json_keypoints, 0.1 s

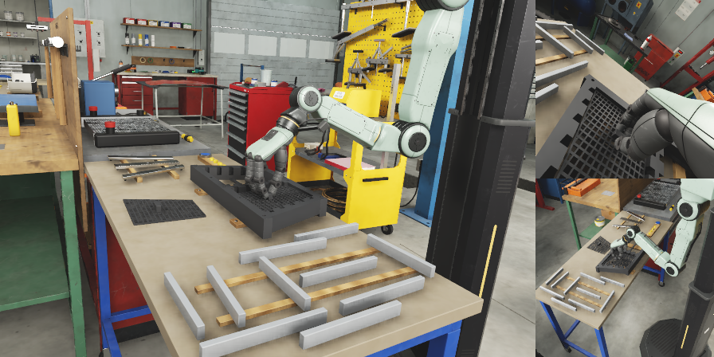R 541 130 68, -2 2 -100, 90 43 -1, 6, tips 20 42 149, 31 68 150, 9 67 149, -13 52 67. Base. Camera 667 1161 398, -12 -95 -28, -99 11 5
{"arm": {"points": [544.2, 128.1, 187.5, 529.5, 124.8, 67.7, 553.1, 135.9, 67.4], "thumb": [20.1, 42.2, 148.5], "index": [30.8, 68.0, 149.7], "middle": [9.3, 66.9, 149.4], "ring": [-13.5, 52.0, 67.0]}, "base": [0.0, 0.0, 0.000]}

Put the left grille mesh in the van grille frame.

{"arm": {"points": [541.1, 129.5, 182.4, 531.5, 126.8, 62.5, 549.5, 135.3, 62.5], "thumb": [22.5, 66.9, 139.4], "index": [28.8, 57.9, 145.9], "middle": [7.4, 54.2, 142.8], "ring": [-13.5, 52.1, 67.0]}}
